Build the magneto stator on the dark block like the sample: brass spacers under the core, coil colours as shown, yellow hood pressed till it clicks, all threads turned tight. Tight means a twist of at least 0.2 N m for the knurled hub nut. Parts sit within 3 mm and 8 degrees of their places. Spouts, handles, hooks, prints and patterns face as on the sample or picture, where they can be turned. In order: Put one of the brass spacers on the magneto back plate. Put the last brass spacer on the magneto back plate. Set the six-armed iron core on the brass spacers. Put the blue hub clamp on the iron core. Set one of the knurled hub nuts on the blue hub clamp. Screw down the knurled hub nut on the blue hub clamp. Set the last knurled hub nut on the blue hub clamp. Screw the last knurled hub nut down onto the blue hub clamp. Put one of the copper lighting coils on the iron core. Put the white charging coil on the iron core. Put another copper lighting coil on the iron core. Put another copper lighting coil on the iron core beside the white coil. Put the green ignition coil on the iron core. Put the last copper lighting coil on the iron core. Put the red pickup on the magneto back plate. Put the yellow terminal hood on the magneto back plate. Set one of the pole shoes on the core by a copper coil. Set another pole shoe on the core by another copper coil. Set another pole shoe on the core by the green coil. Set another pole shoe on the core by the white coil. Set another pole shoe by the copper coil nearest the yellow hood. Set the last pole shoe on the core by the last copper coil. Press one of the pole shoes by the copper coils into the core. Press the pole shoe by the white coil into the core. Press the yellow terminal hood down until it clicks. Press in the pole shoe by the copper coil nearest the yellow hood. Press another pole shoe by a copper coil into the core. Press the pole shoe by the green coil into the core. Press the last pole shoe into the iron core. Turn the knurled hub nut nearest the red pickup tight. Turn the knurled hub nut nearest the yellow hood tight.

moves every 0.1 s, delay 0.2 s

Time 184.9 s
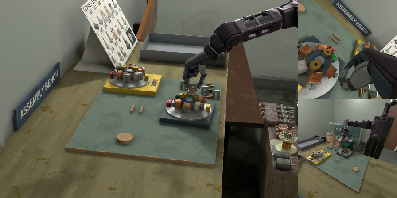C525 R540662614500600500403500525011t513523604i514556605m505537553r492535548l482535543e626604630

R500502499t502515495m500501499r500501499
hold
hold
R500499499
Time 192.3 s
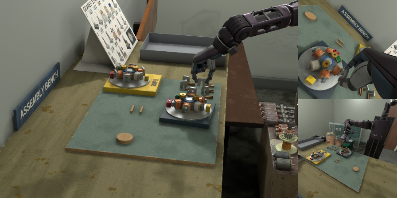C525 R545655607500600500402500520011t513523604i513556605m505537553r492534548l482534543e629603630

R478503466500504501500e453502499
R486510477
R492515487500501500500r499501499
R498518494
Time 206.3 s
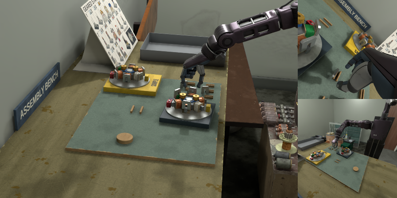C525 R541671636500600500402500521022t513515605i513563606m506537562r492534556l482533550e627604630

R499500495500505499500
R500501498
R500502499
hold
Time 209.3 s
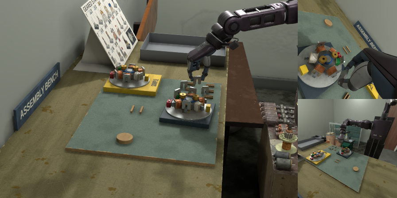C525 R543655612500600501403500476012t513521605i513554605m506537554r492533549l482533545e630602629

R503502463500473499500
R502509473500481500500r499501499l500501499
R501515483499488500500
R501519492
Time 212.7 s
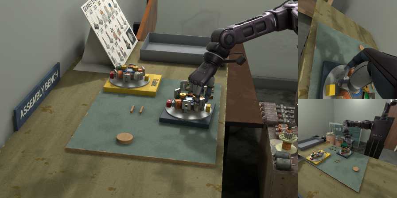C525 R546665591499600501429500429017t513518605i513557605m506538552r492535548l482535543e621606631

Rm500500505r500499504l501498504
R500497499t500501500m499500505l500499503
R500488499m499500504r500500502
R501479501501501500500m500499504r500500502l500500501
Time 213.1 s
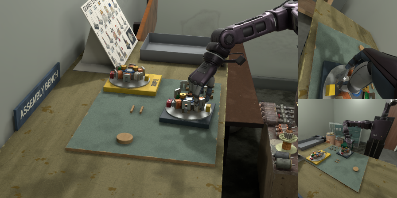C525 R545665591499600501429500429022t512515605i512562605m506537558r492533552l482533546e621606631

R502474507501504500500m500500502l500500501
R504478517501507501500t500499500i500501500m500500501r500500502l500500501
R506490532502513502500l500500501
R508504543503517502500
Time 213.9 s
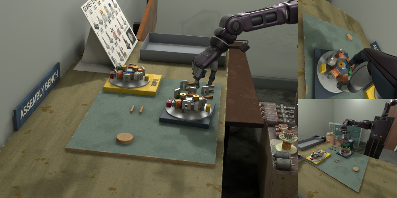C525 R548657608497600505415500447023t512515605i513564605m505537562r492533555l482533549e633601629

R509513548505520501500
R508513547505519501500
R507513542504517501500
R506512534504514501500
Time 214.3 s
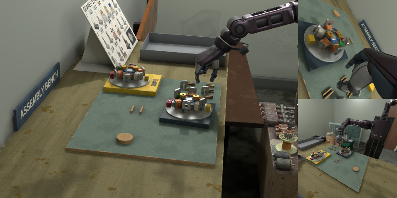C525 R552664631497599513403501476023t512515605i513564605m505537562r492533555l482533550e638598627

R503513521503509500500
R502513509
R500509502501501500500
R499504500
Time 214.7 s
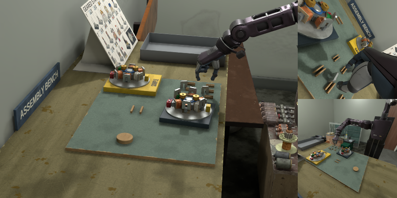C525 R554669644499599517400500493023t512515605i513564605m505537562r492533555l482532550e637599628

hold
hold
R500504495500501500500
R500508492500502500500
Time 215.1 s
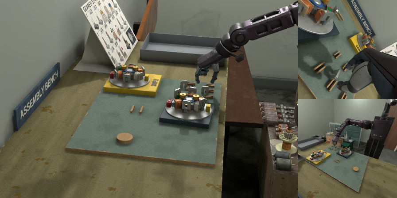C525 R554671645499598518400500494023t512515605i513564605m505537562r492533555l482532550e637599628

R500511493
R499511496t500505500i500495500
R499510498
R500507499t500505500i500495500
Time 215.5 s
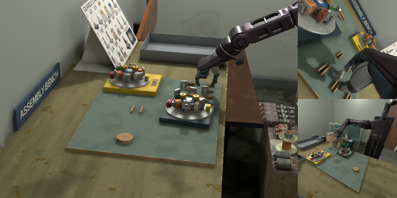C525 R554674643499598518400500495022t512515605i513564605m505537562r492533555l482532550e635600628

R500504499t500505500i500494500
Rt500504500i500495500
Rt500505500i500494500
Rt500504499i500496499
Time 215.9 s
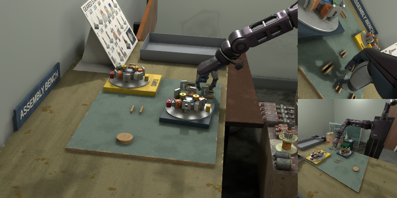C525 R554677643499598518400500495014t513520605i513558606m505537562r492533555l482532550e635600628

Rt501510497i501490497m500500498r500501498l500501498
Rt502516495i503484494m500500497r500500497l501500498
R500498499t502517495i503484495l501500498
R500489497500498500500t502517495i503483495m500500497r500500498l501500498
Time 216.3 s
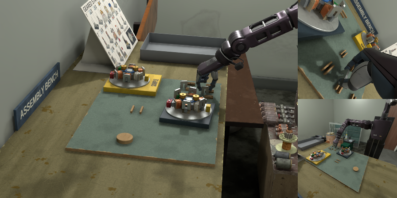C525 R554677643499598518400500495012t513522604i513555605m505537560r492534554l482533549e635601628

R499481495500495500500r500500498
R498480488500487500500m500500497r500500498l500500498e508500499
R497483482500478500500r500500498l500500498
R497488477499471500500
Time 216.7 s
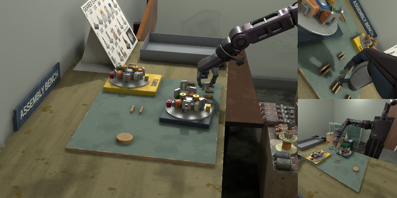C525 R554672642498598518400500490011t513522604i514555606m505537558r492533552l483533547e636599628

R497491475500468500500m500500498r500500498l500501498
R496492475500467500500
R496492474500467500500
R496492474499467500500m500501498r500501499l500501499
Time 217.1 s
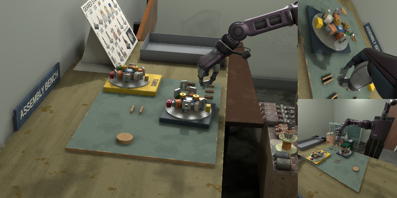C525 R553667633492598516412500452011t513522604i514555606m505537555r492533549l482534545e637600628

R496493475500467500500
R496492475500467500500
R496492475500467500500
R496492475500467500500r500501499
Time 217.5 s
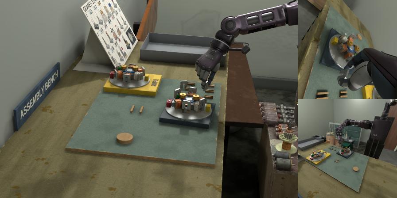C525 R552664621485598509447500415012t513522604i514555606m505538553r492534548l482535543e631602629

R496493475500467500500
R496493475500467500500
R496494476500469500500
R497496480500474500500t503517495r499501499
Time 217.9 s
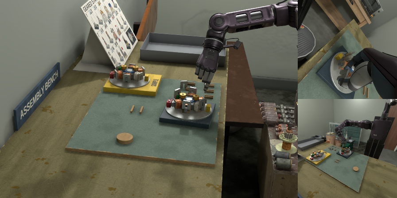C525 R550661611482598501492500400012t513522604i514555606m505538553r492535547l482535543e621605631

R498498484500479499500
R499503489500486499500
R499508493500492500500
R500508496
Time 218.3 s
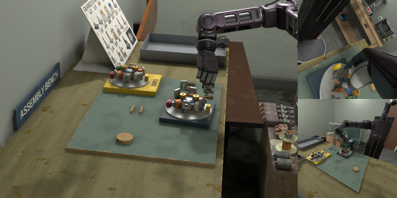C525 R549660604483598496523500403012t514522604i514555606m505538553r491536547l482535543e613607631

R500505498
hold
hold
hold
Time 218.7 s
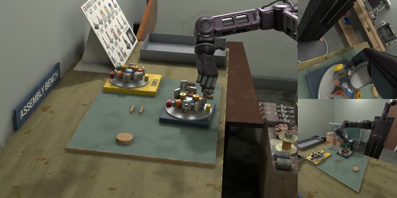C525 R549663604483598495526500403012t514522604i514555606m505538553r491536547l482535543e612607631

R500500499499500500500
R500501500497500501500
R500502500496499501500
R500502500
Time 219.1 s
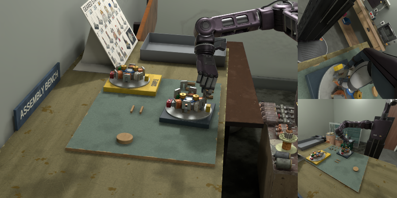C525 R549663604483598493526498403012t514522604i514555606m505538553r491536547l482535543e612608631

R500502499
R500502498
R500502498
R500503499
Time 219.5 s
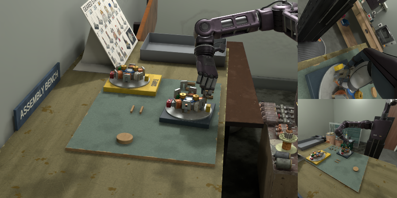C525 R549664604482598491527496404012t514522604i514555606m505538553r491536547l482535543e612608631

R500504499
R500504499
R500499499
hold
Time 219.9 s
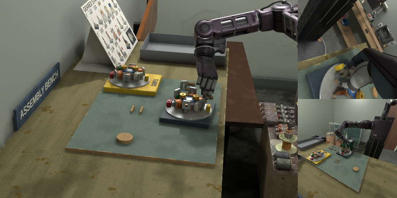C525 R549665604482598491527496404012t514522604i514555606m505538553r491536547l482535543e612608631

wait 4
Rt501510498i501490497
Rt500502500i500498500
Rt500498500i500502500
Rt500497500i500504500
Rt500494500i500507500m500500501r500499501l500500501
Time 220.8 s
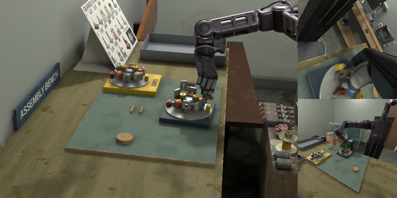C525 R549665604482598491527496404014t514521605i514556606m505538553r491536547l482535543e612608631

Rt499495500m500499505r500498503l500499503
Rt499497500i499503500m500498506r500499505
Rt499500500m500499506l501498503
R500496499m500500505r500500502l501499503
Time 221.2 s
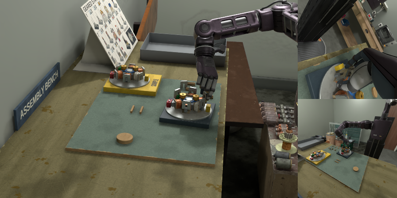C525 R549665604482598491527496404021t513516605i514563606m505537556r491534549l482534545e612608631

R500487499r500500502
R499481502500504500500t500499500i500501500
R497481511501512499500m500500501r500500502l500500502
R495486521501520498500r500500502
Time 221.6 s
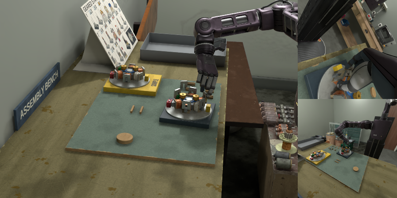C525 R549662604482598491526496404021t513516605i513563606m505537561r491534553l482533548e612608631

R493496527501526497500
R492503531501529497500r500500501
R492506532500530496500
R492507532500531496500
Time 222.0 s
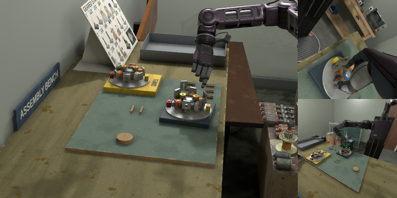C525 R546658615484599498491497400022t513515605i513564606m505537562r491534555l482533550e617606631

R492507532500531497500
R492506532500531497500
R492506532499531497500
R491507532499531497500
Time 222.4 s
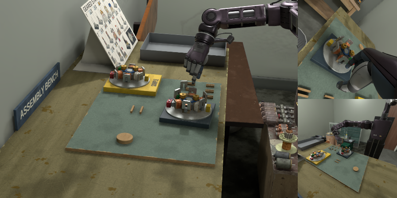C525 R543661627489599503455498411022t513515605i513564606m505537562r491534555l482533550e618606631

R492507532499530497500
R492507532498530497500
R492506532498531498500
R492506531498530498500
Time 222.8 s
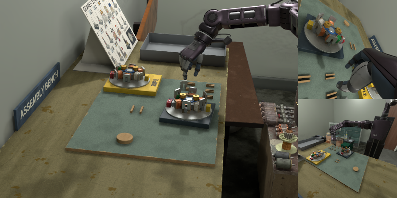C525 R540664640496600504421499439022t513515605i513564606m505537562r491534555l482533550e618606631

R493507527498526499500
R495508521498520499500
R497511513499513500500
R498511506500507500500
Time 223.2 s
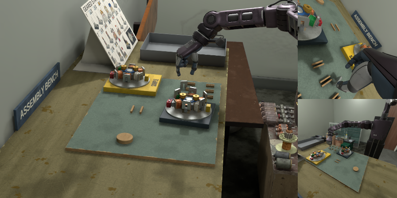C525 R537667652499600501404500474022t513515605i513564606m505537562r491534555l482533550e616607631

R499508501
R500503499
R500501499
hold
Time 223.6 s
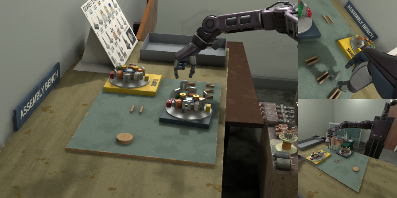C525 R536671655500600500402500483022t513515605i513564606m505537562r491534555l482533550e614609631

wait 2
R501503495
R501507492
R501510494
R500511497t500506500i500493500
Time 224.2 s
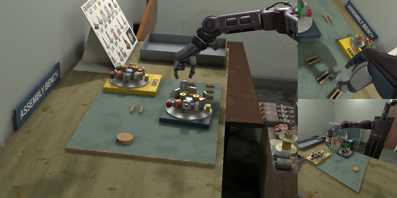C525 R536672655500600500402500482022t513515605i513564606m505537562r491534555l482533550e615609631

R500510499
R500507499500500499500i500493500
Rt500505500i500492500e497498500
R500500499t500505500i500492500
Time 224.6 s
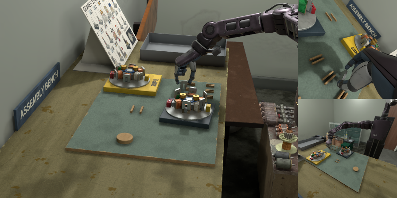C525 R536676654500600500402500482016t513519605i513559606m505536562r491534555l482533550e614610630

Rt500505499i500492498
Rt501512496i502487495m500500498r500500498l501500498
R500499499t502518494i503483493m500500497
R500490498r500500498
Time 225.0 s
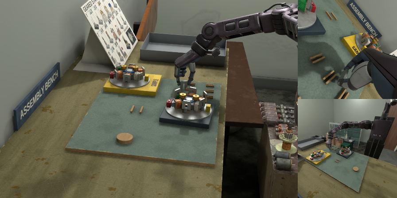C525 R536676654500600500402500483013t513520605i512555607m505537562r491534555l482533550e613610631

R499480494500497500500t502519494i503483494m500500497r500500498l501500498
R497476484500488500500t501518495m500500497r500500498
R494478472500478500500r500500498l500500498
R492482465500472500500m500500497r500500498l500500498
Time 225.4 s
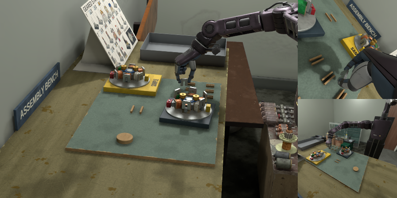C525 R536673653500600500402500481011t513521604i513554605m505537559r492534553l483533548e614609631

R491484462500469500500
R491486461500468500500t502518495m500500498r500500498l500500498
R491486461500468500500m500500498r500501498
R491486461499468500500
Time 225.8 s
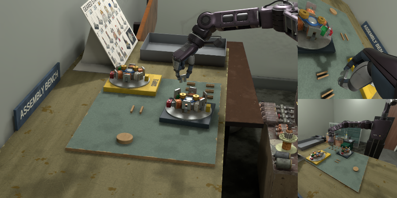C525 R533665639500600501418501443011t512521604i514554606m505537555r492534550l482533545e610608631

R491486461499468500500e475498498
R491487461500468500500t503518495m500501499r500501499l500501499
R491486461500468500500
R492486461500469500500e471491495
